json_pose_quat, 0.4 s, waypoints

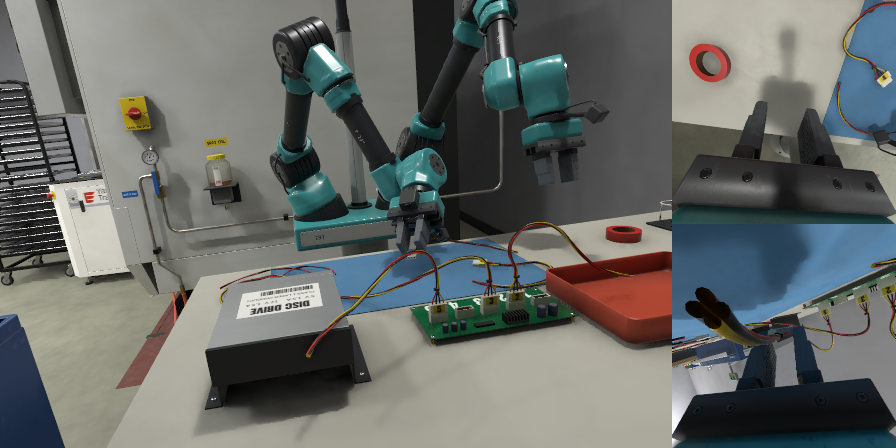R 682 -22 907, 74 -38 -55, 55 82 16, 22. L 636 289 985, 26 0 -96, 1 -100 0, 36. Camera 1351 -213 1142, -96 8 -26, 11 99 -11
{"right": {"position": [0.682, -0.022, 0.907], "rotation": [0.467, 0.292, 0.832, -0.066], "gripper": 0.022}, "left": {"position": [0.636, 0.289, 0.985], "rotation": [0.002, -0.991, -0.005, -0.132], "gripper": 0.036}}

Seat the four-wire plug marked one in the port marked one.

{"right": {"position": [0.705, -0.008, 0.929], "rotation": [0.428, 0.488, 0.761, -0.001], "gripper": 0.000}}
